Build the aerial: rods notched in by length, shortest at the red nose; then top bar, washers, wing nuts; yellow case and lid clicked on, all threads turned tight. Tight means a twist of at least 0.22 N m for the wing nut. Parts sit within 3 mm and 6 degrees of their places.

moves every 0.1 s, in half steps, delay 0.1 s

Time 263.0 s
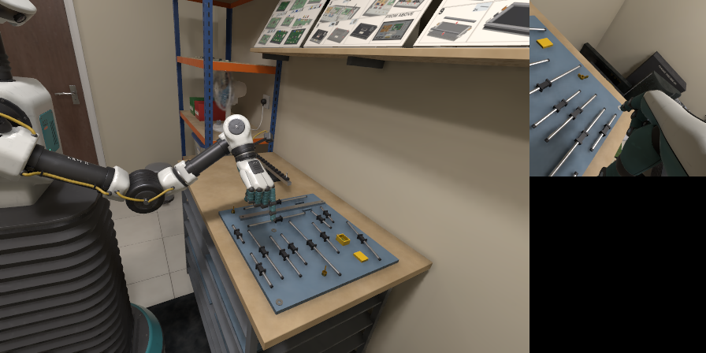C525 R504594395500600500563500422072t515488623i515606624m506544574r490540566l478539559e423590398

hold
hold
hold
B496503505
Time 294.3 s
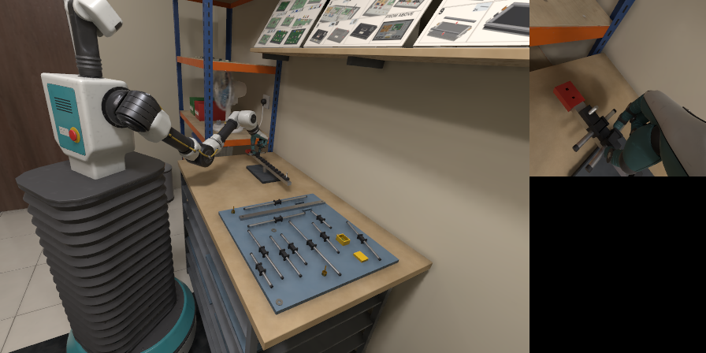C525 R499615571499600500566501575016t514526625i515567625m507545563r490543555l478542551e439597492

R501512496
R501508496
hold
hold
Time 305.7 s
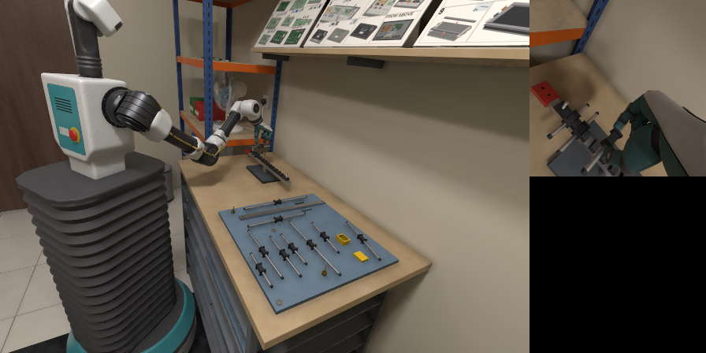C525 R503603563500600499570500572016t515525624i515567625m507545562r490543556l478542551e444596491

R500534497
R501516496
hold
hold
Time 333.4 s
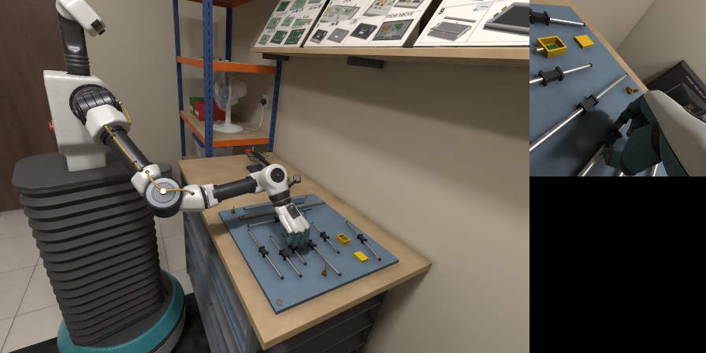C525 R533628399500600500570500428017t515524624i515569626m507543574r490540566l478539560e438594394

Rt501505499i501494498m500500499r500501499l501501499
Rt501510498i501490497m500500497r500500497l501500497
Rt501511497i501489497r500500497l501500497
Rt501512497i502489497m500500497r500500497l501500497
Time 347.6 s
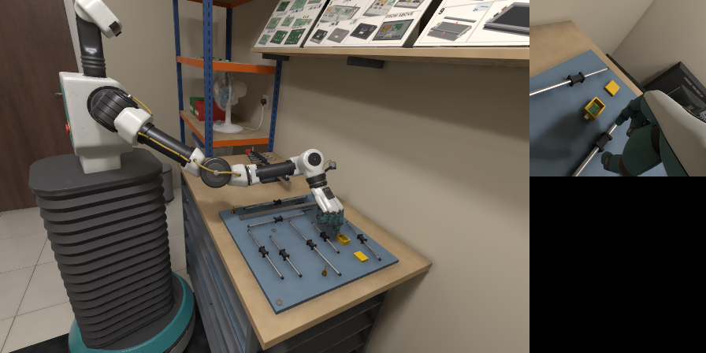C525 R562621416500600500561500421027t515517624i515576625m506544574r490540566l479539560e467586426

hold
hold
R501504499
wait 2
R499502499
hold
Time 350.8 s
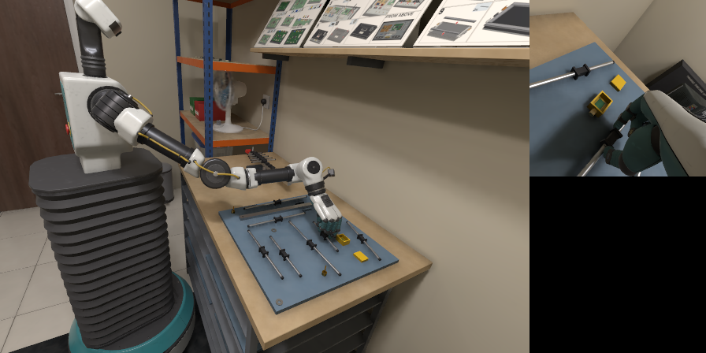C525 R562627416500600500561500421016t515525624i515568625m506544568r490540561l479539555e466587427

R497436506500484500500r500501498l500501499
R491416519501474501500
R482416540501466501500i501493499m500501499l500501499
R473432565500462500500t501508498i501492498r500501498l500501499
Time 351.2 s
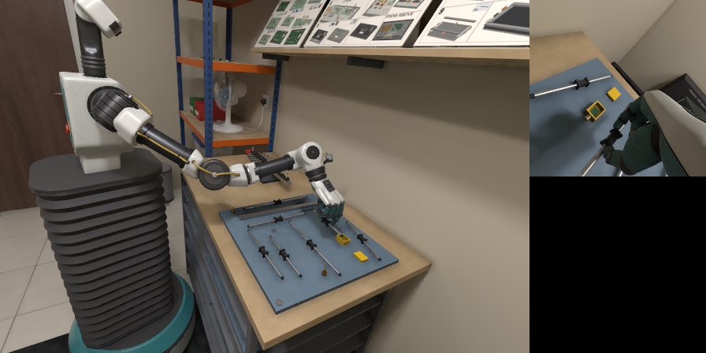C525 R561612419500600500571500430016t515525624i516568626m506544566r490541559l479540553e466587424

R462460588500460500500t501509498i501490497m500501498l500501498
R458482600501462501500t501510498
R458496600501464501500t501512497i501489497r499501499
R458502603501462501500m500500499r499501499
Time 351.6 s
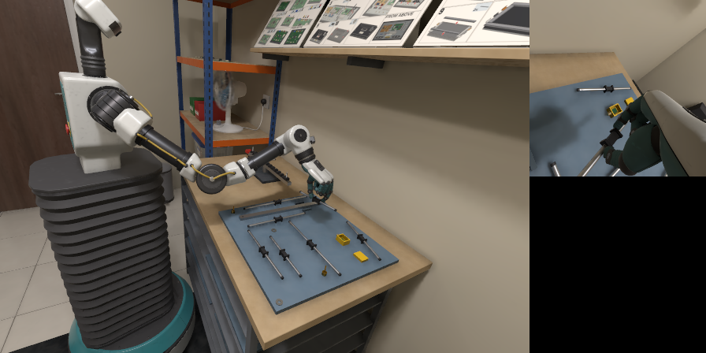C525 R554604437500600500587500451016t515525624i515567625m506545564r490542557l478541551e464592425

R457502602501462501500
R457502602501462501500
R457502605503462500500
R458502603501462499500
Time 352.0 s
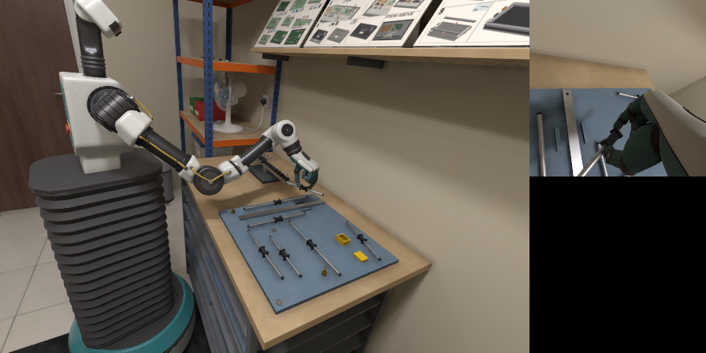C525 R545604459500600500597500476016t515525624i515567625m506545563r490542557l478541551e459597434

R458502600500462500500
R457502602501462501500
R458502603501462501500
R458502603501462501500
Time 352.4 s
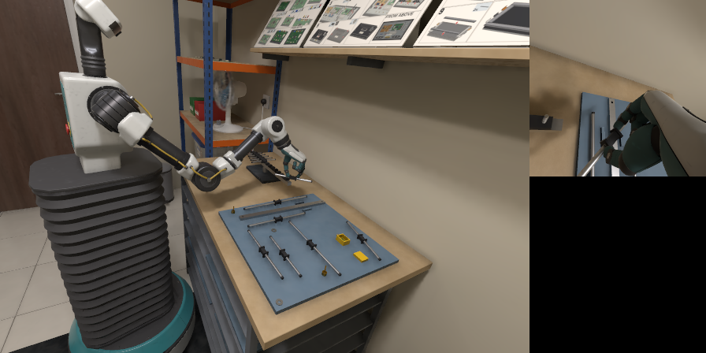C525 R537605480500600500600500502016t515525624i515567625m506545563r490542557l478541551e454601447

R458502603500462500500
R457502602501462499500
R458502600501462499500
R457502602501462501500
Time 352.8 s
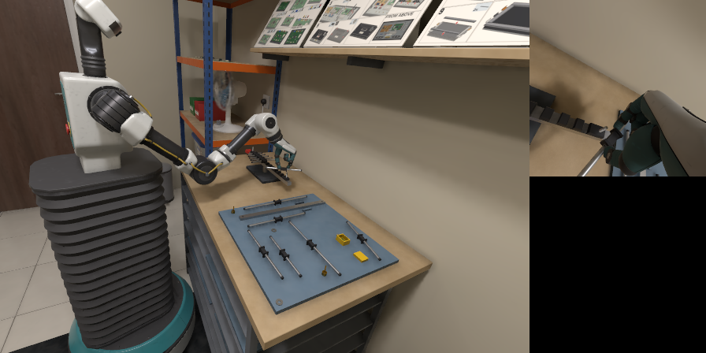C525 R529605502500600500596500529016t515525624i515567625m506545563r490542557l478541551e448600460

R457500602501462501500
R455502603501462501500
R458502603500462500500
R458504600501462499500
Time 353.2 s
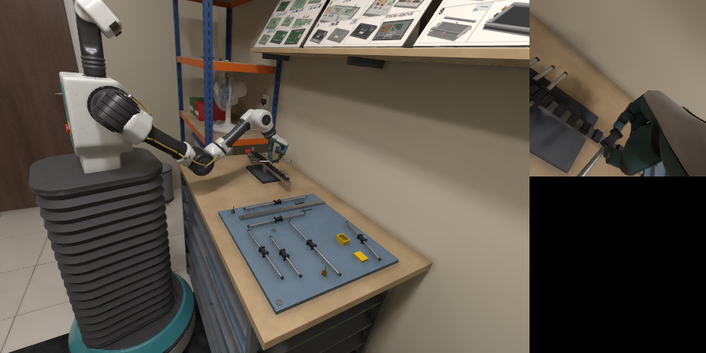C525 R520605524499600499585501553016t515525624i515567625m506545563r490542557l478541551e442597472

R461512595503464500500
R463526583501468501500
R475534559500476500500
R485536527501484499500
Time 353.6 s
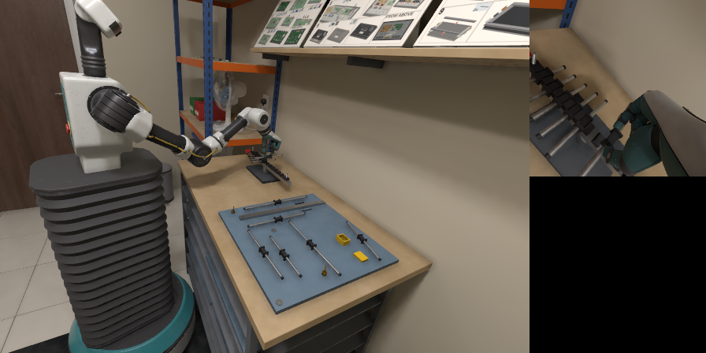C525 R513608543499600499569501572016t515525624i515567625m506545563r490542557l478541551e438591481

R495528506
hold
hold
hold
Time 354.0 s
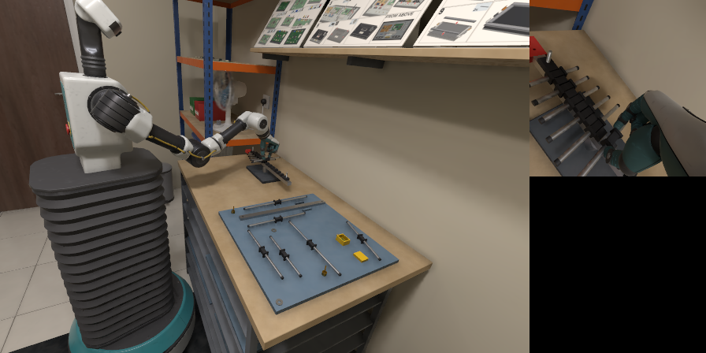C525 R512612545500600500566500575016t515525624i515567625m506545563r490542557l478541551e436592482

hold
hold
R500500494
hold
R500500494
R500500494
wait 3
R500502497500500503500
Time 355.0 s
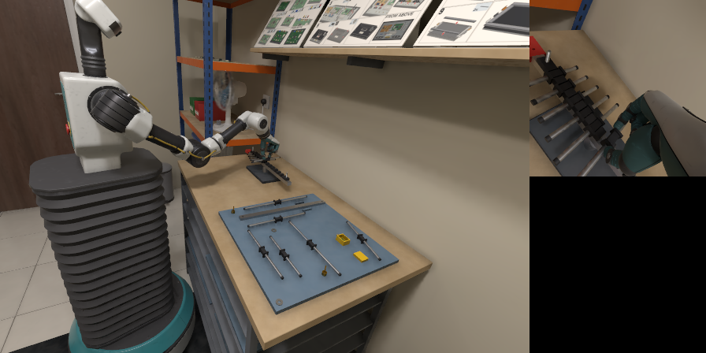C525 R512612545500600500566500575016t515525624i515567625m506545563r490542557l478541551e437592482

R499506499502502507500
R499508501502504507500
R497512500
R499512499
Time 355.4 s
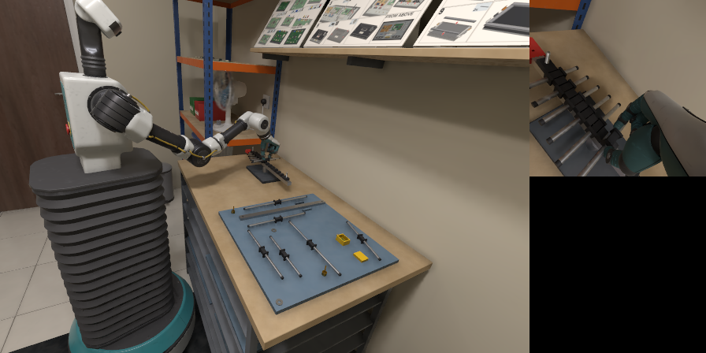C525 R512613546496600500567502574016t515525624i515567625m506545563r490542557l478541551e437591482

R498514496
R498514496
R500514494
R500512494
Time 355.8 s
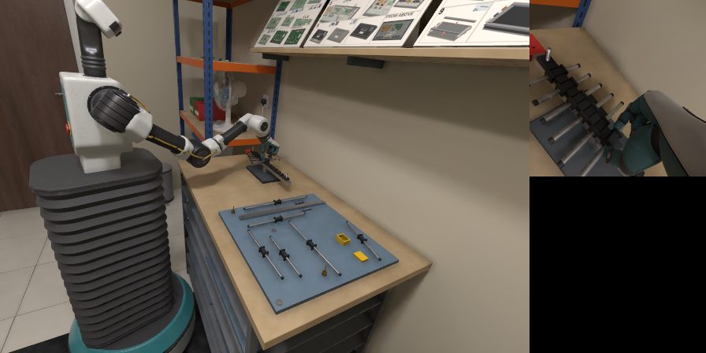C525 R512616546496600500567502574016t515525624i515567625m506545563r490542557l478541551e437592481

R498510496
R498508496
hold
hold
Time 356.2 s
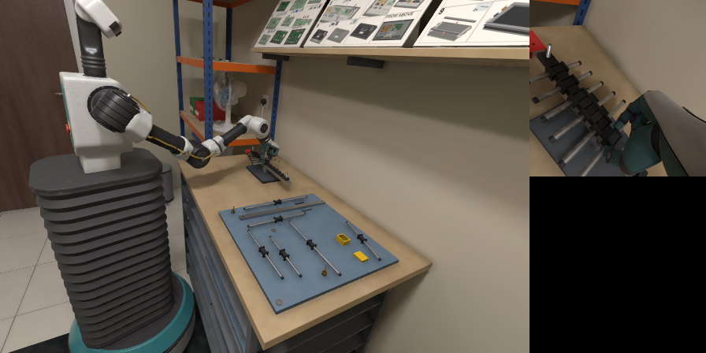C525 R512617546497600500567502574016t515525624i515567625m506545563r490542557l478541551e437593481

R500500497t501507499i501493499
Rt500501500i500499500
Rt500498500i500502500
Rt500496500i500504500
Rt500494500i500507500m500500502r500499501l500499501
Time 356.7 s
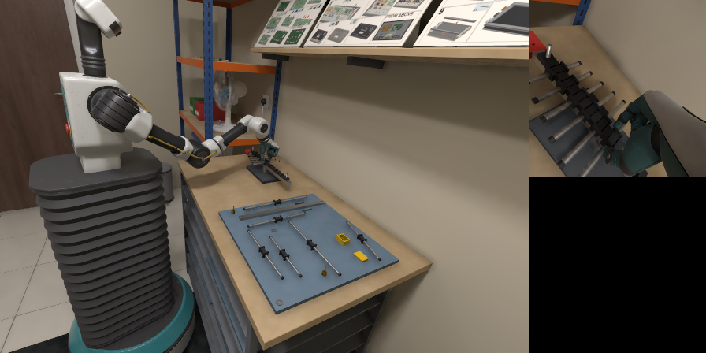C525 R512617546496600500567502574018t515524624i515568625m506545563r490542557l478541551e437593481

Rt500494500i500507500m500499505r500499504l500499504
Rt500497500i500504500m500498507l500499503
Rm500499507l501499506
R500492492m500500506r501498504l501499504
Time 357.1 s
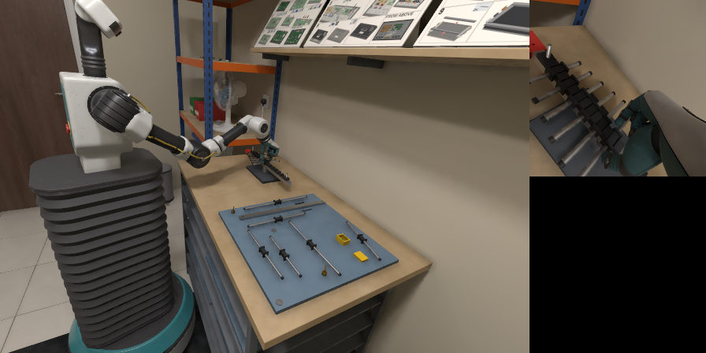C525 R512617546496600500567502574027t515518624i515576625m506544568r490541560l478540554e437593481

R500478486l501499504
R503466465500508500500r500499503
R509462435500520500500r500500502
R512468408500532500500
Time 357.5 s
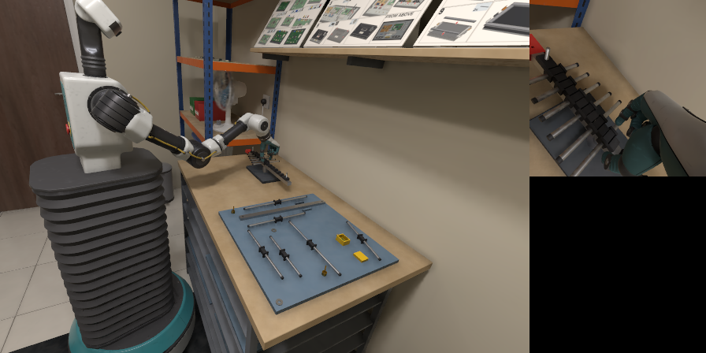C525 R512613543497600500568502573027t515518624i515576625m506544574r490539564l479539559e437593481

R515472393500536500500r500501501
R515478391499536501500
R517480388499538501500
R515484391499538501500r500500501
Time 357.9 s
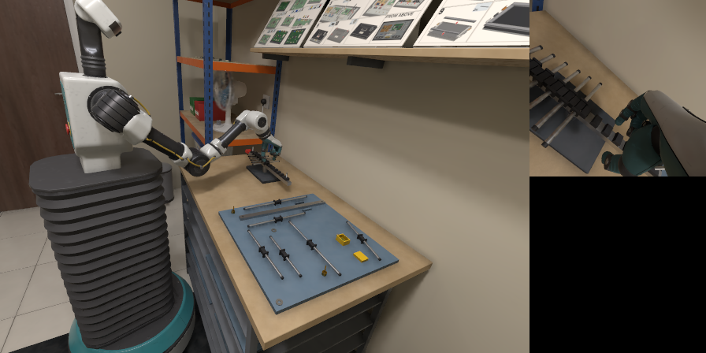C525 R515607524497600501583501555027t515518624i515576625m506544574r490540565l479539560e438600473

R515484393500536500500
R513486413500528500500
R511490436499520501500
R506496462499512501500
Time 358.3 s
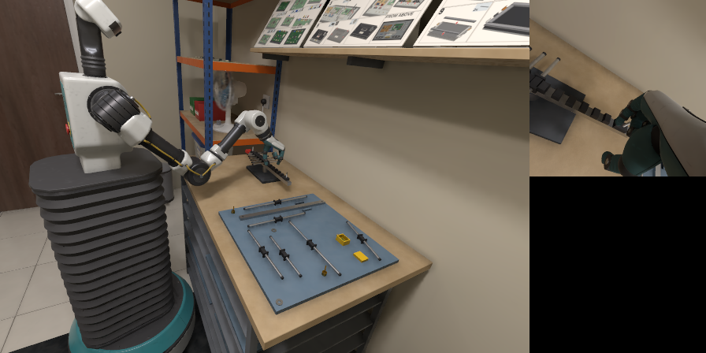C525 R517603504498600502594501534027t515518624i515576625m506544574r490540566l479539560e441604463

R501500482
hold
hold
hold
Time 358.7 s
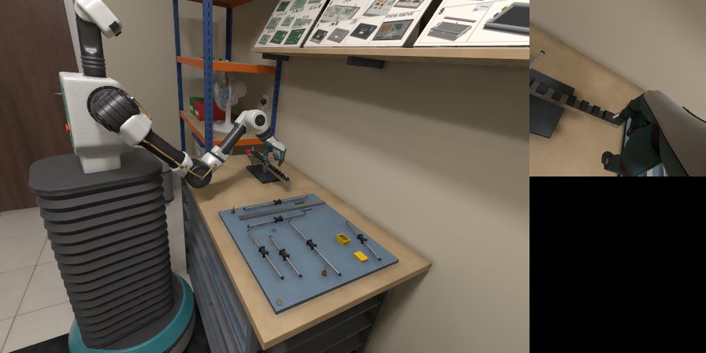C525 R518603500497600502596502529027t515518624i515576625m506544574r490540566l479539560e442605461

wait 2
B493496500
B482489500
B472484499
B470483499
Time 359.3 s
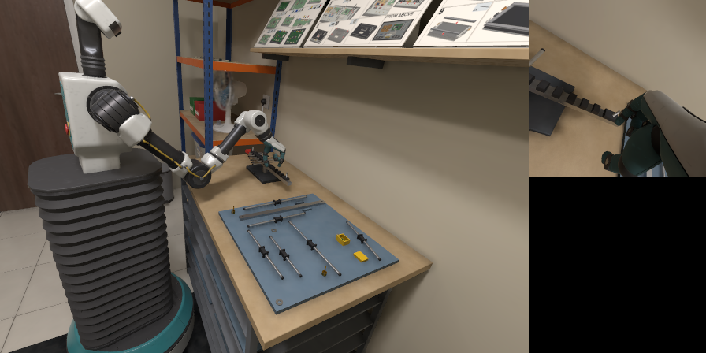C525 R517603498497600501596503529027t515518624i515576625m506544574r490540566l479539560e441605457

B474485499
R502504507 B485490499
R502508518497500500500
hold
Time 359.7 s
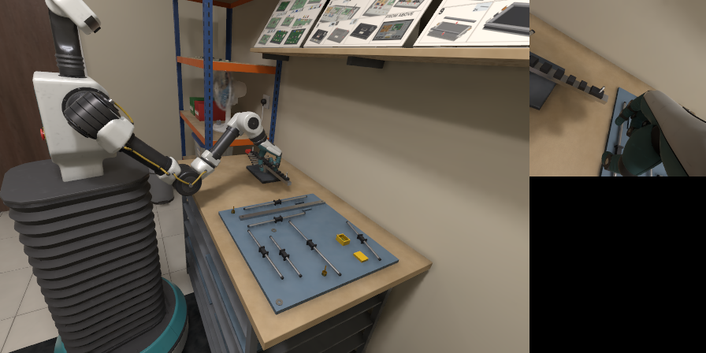C525 R512602483497600503596502529027t515518624i515576625m506544574r490540566l479539560e436604448

hold
hold
hold
hold
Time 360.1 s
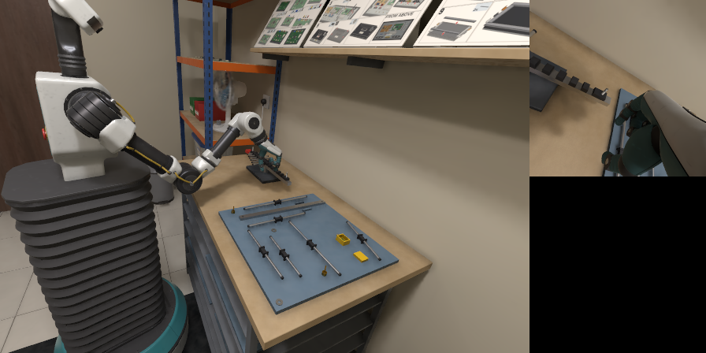C525 R513603485497600501596502529027t515518624i515576625m506544574r490540566l479539560e436604449

hold
R505504480500504500500
R511506459500510500500
R520510431500520500500
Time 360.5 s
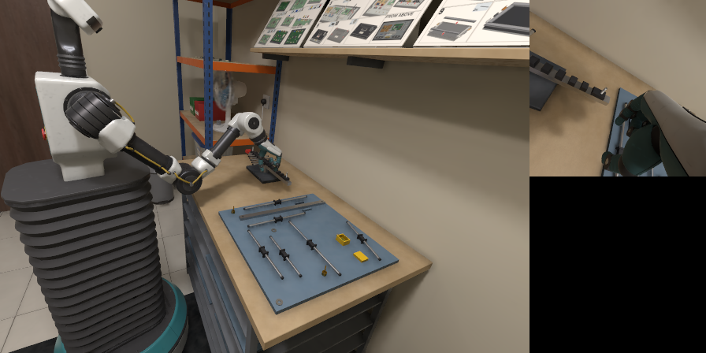C525 R513603484498600501596502528027t515518624i515576625m506544574r490540566l479539560e436604448

R525514411500530500500
R528516397500534500500
R527518392499536499500
R526518387499536499500
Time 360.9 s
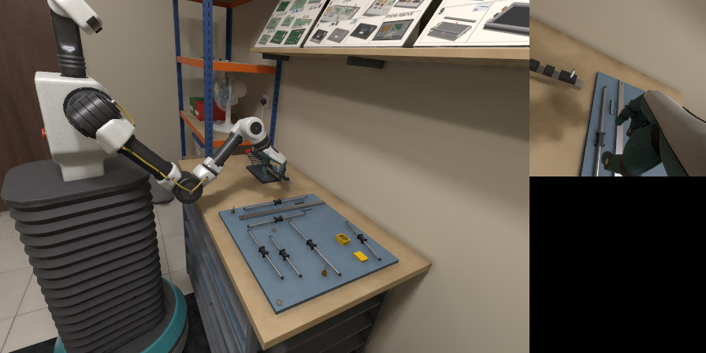C525 R518605468498600502599502510027t515518624i515576625m506544574r490540566l479539560e440607435

R523518387499536499500
R519516386500536500500
R516518386500536500500
R513518386499536499500
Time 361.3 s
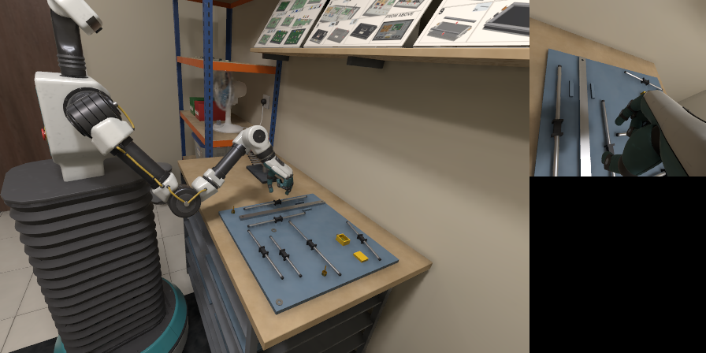C525 R523609445499600501599502485027t515518624i515576625m506544574r490540566l479539560e443608416

R510518386497538500500
R507518384497538500500
R505520387500538500500
R503522388499538499500
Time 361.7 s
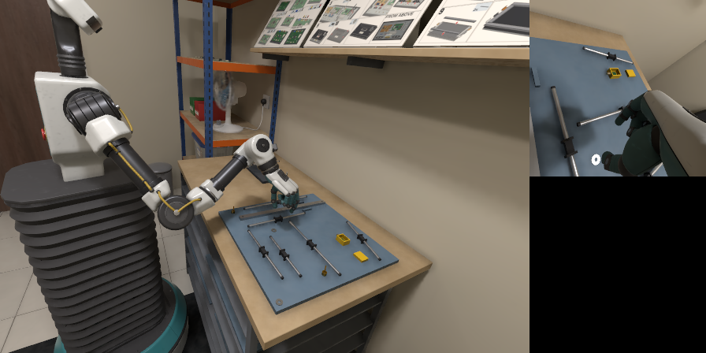C525 R525612422499600501591501460027t515518624i515576625m506544574r490540566l479539560e444604393

R503522391499540499500
R501524400500538500500
R500526409500534500500
R498528435500524500500
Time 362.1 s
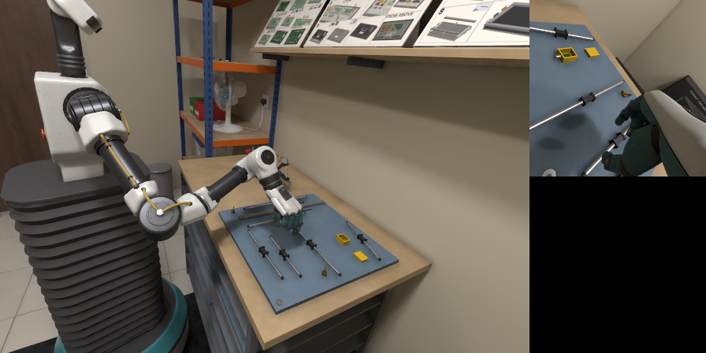C525 R526616400500600501577500437027t515518624i515576625m506544574r490540566l479539560e442594372

R497526462499514499500
R498516487499506499500
hold
R497502500
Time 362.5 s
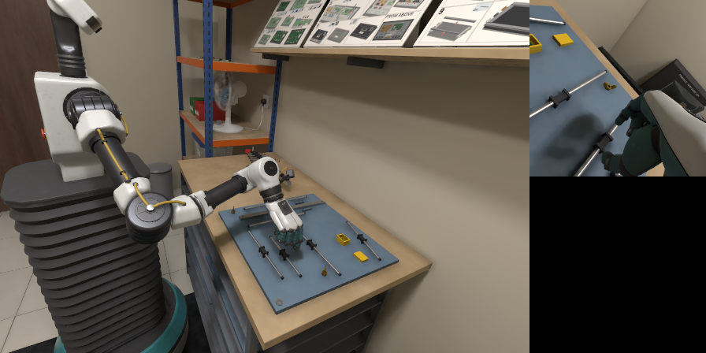C525 R526621391500600500569500428027t515518624i515576625m506544574r490540566l479539560e441589365

hold
hold
R499518499
R499534499500500503500
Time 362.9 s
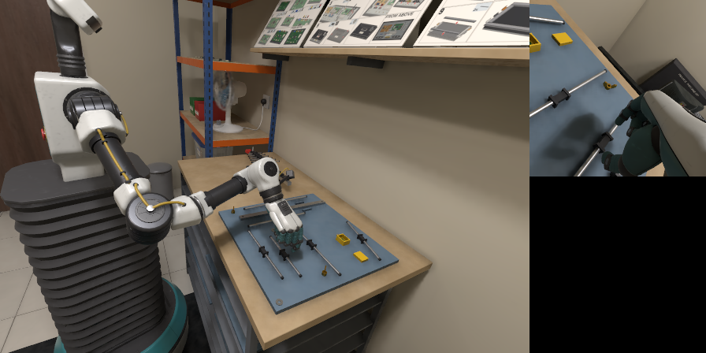C525 R526621391500600500569500428027t515518624i515576625m506544574r490540566l479539560e441589365

R496538499
R497528500
R497518500
hold
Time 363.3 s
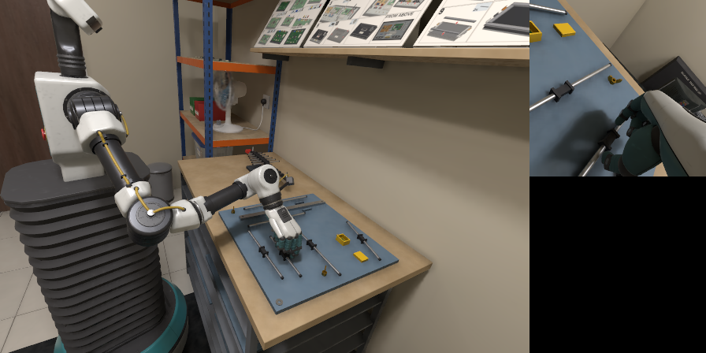C525 R526627391499600500569501428027t515518624i515576625m506544574r490540566l479539560e439593368

hold
hold
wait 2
R497500503
hold
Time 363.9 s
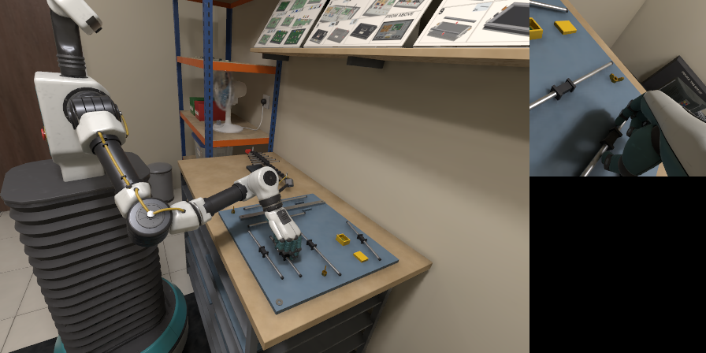C525 R525628391499600500569501428027t515518624i515576625m506544574r490540566l479539560e439594368

hold
hold
Rt501505500i500495500
hold
Rt500504500i500495500
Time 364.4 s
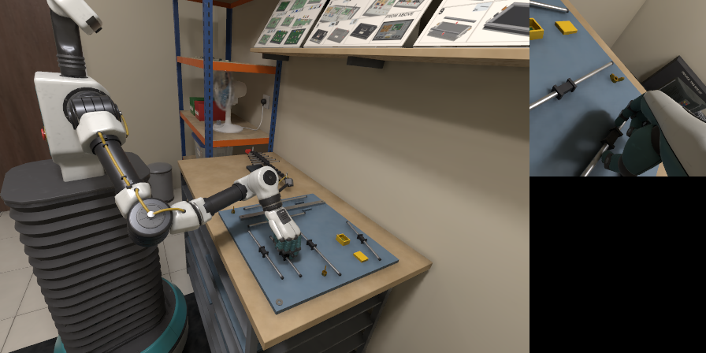C525 R525628391499600500569501428023t515520624i515573626m506544574r490540566l479539560e439594369

Rt500504500i500495500
Ri500495500
Rt500504500i500494500
Rt499500500i500498500
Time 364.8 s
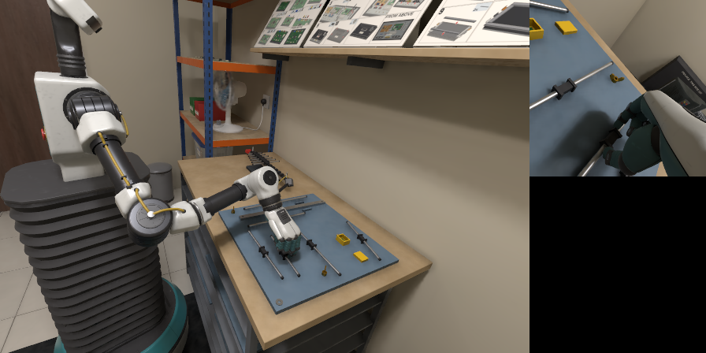C525 R525628391499600500569501428017t515524624i515569626m506544574r490540566l479539560e439594369

Rt500504499i500495498r500500499l500500499
Rt501509498i501491497m500500497r500500497l500500498
Rt501512497i501489497l501500497
Rm500500497r500500497
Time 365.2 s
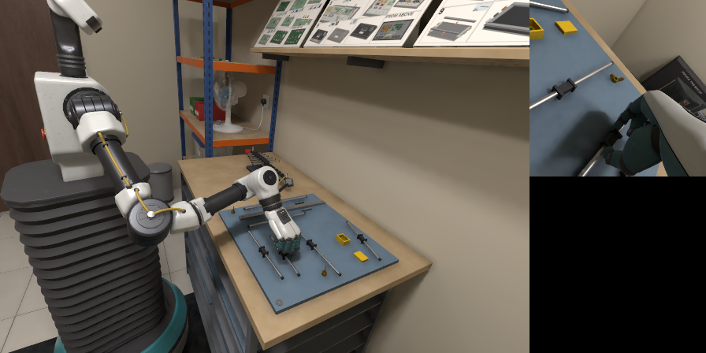C525 R525628391499600500569501428016t515524624i515567625m506544572r490540564l479539558e439594369

R499496501m500500497r500500497l501501497
R499486501m500500497r500500497
R498476514500494500500m500500497r500500497l500500498
R500468535499488499500i502489497m500500497r500500497l500500498
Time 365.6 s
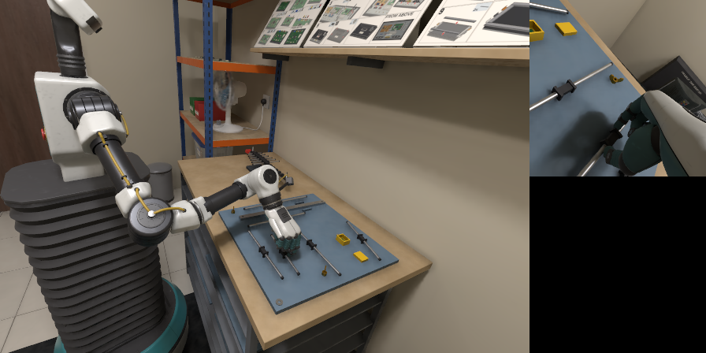C525 R525627392499600500569501428015t515525624i515567625m506544568r491540561l479540555e439594369

R499466565500480500500
R499468589500470500500m500500497r499501498l500501498
R498472608501460499500
R498476616501458499500
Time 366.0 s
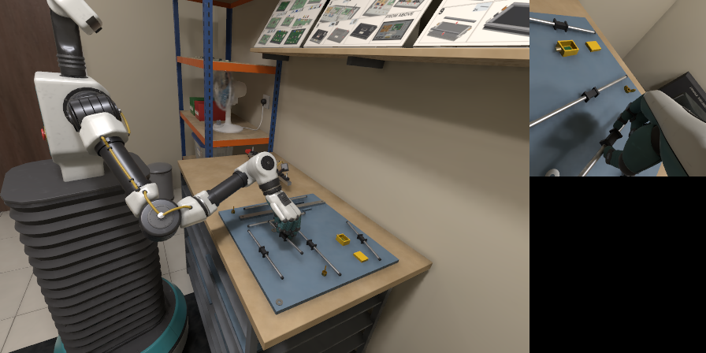C525 R526620406499600500580501440015t515525624i516567625m506544565r490541558l479540552e441599377

R498478616500458500500m500501498r500501499l500501499
R498478616500458500500
R498478613500458500500
R498478613500460500500r500501499
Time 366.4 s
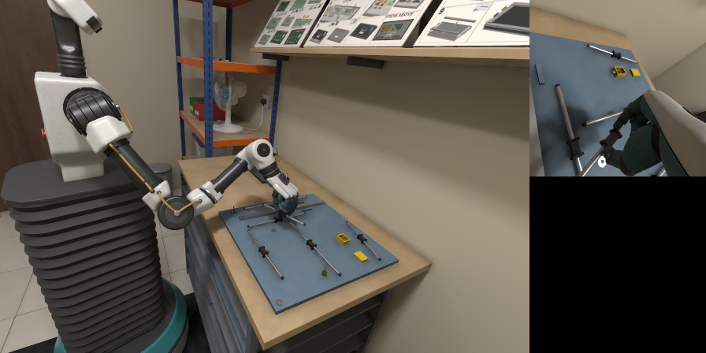C525 R526615429499600500594501466016t515525624i516567625m506545563r490541557l478541551e443607399

R498478616501458499500
R498478616501458499500
R498478613501458499500
R498478613500458500500
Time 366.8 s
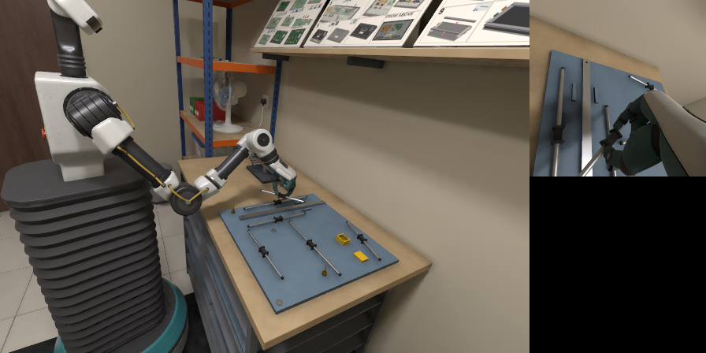C525 R526610453499600499600501495016t515525624i516567625m506545562r490542556l478541551e443608421

R498480613500458500500
R500478615501458499500
R500478609501460499500
R498478605501462499500
